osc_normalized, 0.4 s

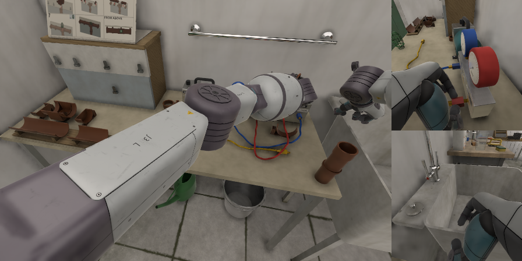R 942 -417 126, 49 9 -87, -2 -99 -11, 20, tips 24 30 134, 25 86 136, 9 54 92. L 964 -71 42, 46 0 -89, 20 -97 11, 4, tips 22 -39 133, 27 -72 134, 9 -56 78. Base. Head 16 43. Camera 223 22 592, 70 19 -69, 27 -96 0

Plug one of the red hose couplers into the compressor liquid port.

[0.000, 0.000, 0.000, 0.000, 0.000, 0.000, 0.67, 0.000, 0.000, 0.000, 0.000, 0.000, 0.000, 0.000, 0.000, 0.000, 0.005, -0.003, 0.014, 0.000, 0.000, 0.000, 1.00, 0.001, -0.019, -0.018, 0.003, 0.018, -0.018, 0.000, 0.000, 0.000, 0.000, 0.000, 0.000, 0.000, 0.000]
